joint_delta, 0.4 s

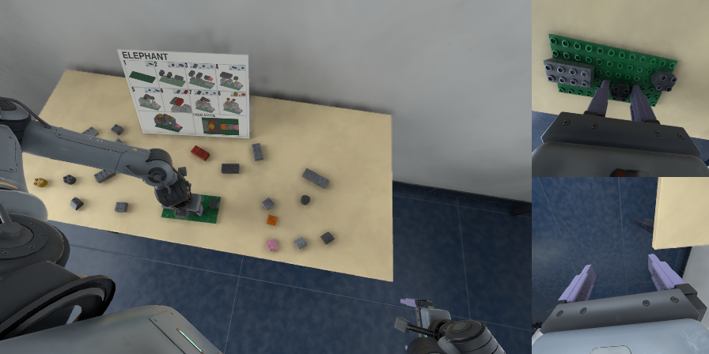R joints -15 5 7 122 20 -109 32, 329 -330 137, 0 0 -100, 84 54 0, 94. L joints 30 73 -86 115 -43 -34 -33, 220 354 27, 0 0 -100, 51 -86 0, 38. Torso joints 516. Base. Camera 205 34 863, 29 22 -93, 60 -80 0

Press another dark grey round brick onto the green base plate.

R501500501499500500499500 L530497523539423494551500 B500500500
